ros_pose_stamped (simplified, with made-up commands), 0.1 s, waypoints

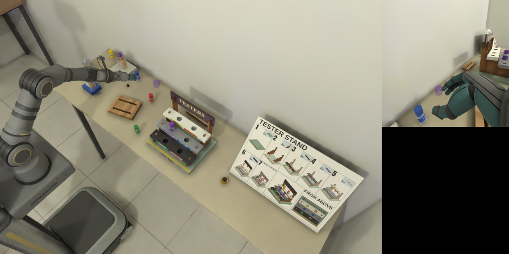R 674 51 120, 73 26 -64, 32 -95 -2, 36, tips 12 15 105, 18 64 105, 4 63 105. Base. Camera 56 -833 1171, 44 35 -83, 62 -78 0
pose: {position: {x: 0.6739, y: 0.0513, z: 0.1204}, orientation: {x: -0.894, y: -0.142, z: -0.418, w: 0.077}}
gripper: {position: 0.0359}
thumb: {thumb_x: 0.0125, thumb_y: 0.0149, thumb_z: 0.1047}
index: {index_x: 0.0178, index_y: 0.0636, index_z: 0.1054}
middle: {middle_x: 0.0037, middle_y: 0.0633, middle_z: 0.1051}
base: {forward: 0.0000, left: 0.0000, turn_left: 0.000}

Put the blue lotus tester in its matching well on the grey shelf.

pose: {position: {x: 0.7142, y: 0.0681, z: 0.0984}, orientation: {x: -0.877, y: -0.228, z: -0.409, w: 0.107}}
gripper: {position: 0.0361}
thumb: {thumb_x: 0.0126, thumb_y: 0.0147, thumb_z: 0.1047}
index: {index_x: 0.0178, index_y: 0.0637, index_z: 0.1054}
base: {forward: 0.0000, left: 0.0007, turn_left: 0.000}
